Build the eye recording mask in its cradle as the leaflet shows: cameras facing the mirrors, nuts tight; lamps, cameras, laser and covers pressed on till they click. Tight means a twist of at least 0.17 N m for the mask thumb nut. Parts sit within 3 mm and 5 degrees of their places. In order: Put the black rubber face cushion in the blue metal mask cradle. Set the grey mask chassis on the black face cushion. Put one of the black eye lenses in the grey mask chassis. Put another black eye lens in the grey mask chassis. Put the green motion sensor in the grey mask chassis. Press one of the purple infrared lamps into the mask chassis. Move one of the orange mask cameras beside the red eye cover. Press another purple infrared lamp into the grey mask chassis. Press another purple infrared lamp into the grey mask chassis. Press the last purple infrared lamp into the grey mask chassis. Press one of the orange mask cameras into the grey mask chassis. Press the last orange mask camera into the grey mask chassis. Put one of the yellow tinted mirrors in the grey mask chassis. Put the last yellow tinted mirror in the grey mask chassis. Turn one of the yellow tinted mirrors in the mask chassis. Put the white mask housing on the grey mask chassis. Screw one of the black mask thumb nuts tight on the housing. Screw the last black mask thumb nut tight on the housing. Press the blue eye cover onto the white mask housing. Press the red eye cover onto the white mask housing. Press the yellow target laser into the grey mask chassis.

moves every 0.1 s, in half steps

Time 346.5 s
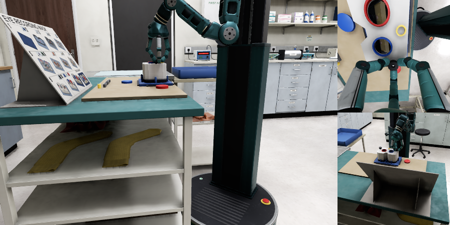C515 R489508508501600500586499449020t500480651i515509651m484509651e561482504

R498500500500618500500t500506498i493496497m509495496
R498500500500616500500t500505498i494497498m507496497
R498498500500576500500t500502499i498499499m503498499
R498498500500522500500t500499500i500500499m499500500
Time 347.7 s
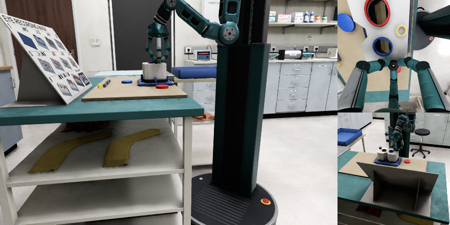C515 R488508508501600500586499449020t500481651i515509651m484509651e561482504

R500500500500618500500t500505498i493496497m509495496
R500500500500616500500t500504498i494497497m507496496
R498498500502576500500t500502499i498499499m503498499
R498498500500522500500t500499500i501500500m499500500
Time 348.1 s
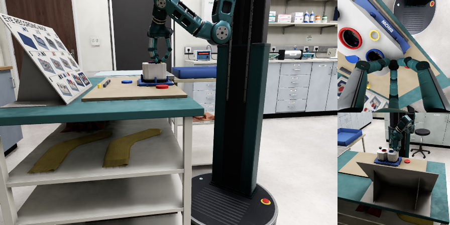C515 R488508508500600500537500407021t500481651i516509651m484509652e552482502

R500500500500456500500t500498500
R502500502500408500500m499501500
R502500502500384500500
R500498500500388500500t500500501i502501501m499500500
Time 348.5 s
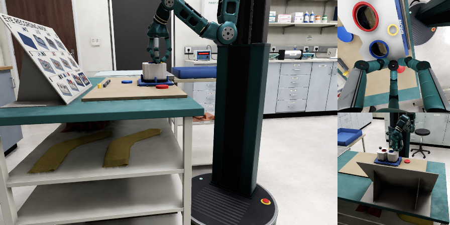C515 R488508508501600500585499447024t500479651i517510651m482510652e559482503

R498498500500424502500i499500500m503499499
R498500500500474502500t500505498i493496497m509495496
R500502500500540500500t500510495i486492493m515491492
R502502500500592500500t500511495i485492492m516491491
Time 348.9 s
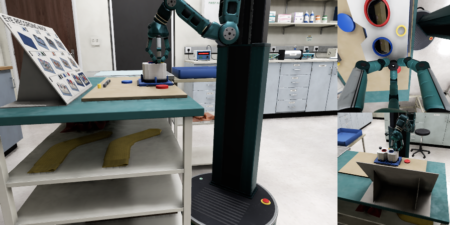C515 R488508508501600500586499449020t500481651i515509651m484509651e561482504

R500500500500618500500t500508496i489493494m514492493
R498500500500616500500t500507497i491495496m511494495
R498498500500576500500t500502499i497498499m504498499
R498498500500522500500t500499500i501500500m499500500
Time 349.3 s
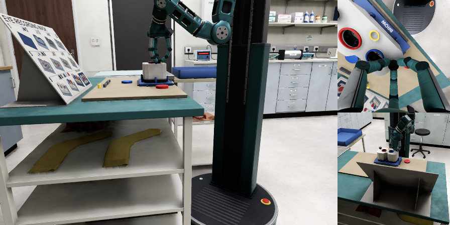C515 R488507508500600500537500407021t500481651i516509651m483510652e552482502

R498500500500456500500
R500500500500408500500
R502500500500384500500
R500500500500388502500t500499502i502501501m499501501
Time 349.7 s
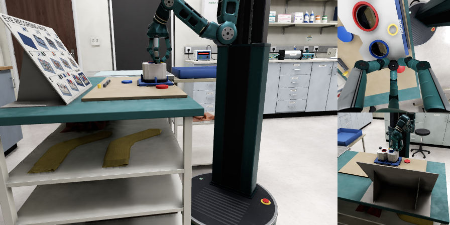C515 R488508508501600500585499447023t500479651i517510651m483510652e559482503

R498498500500424502500t500499500i499500500m502499499
R498498500500474502500t500505498i493496497m508495496
R500500500500540500500t500511495i486492493m515491492
R502502500500594500500t500511495i485491492m516491492
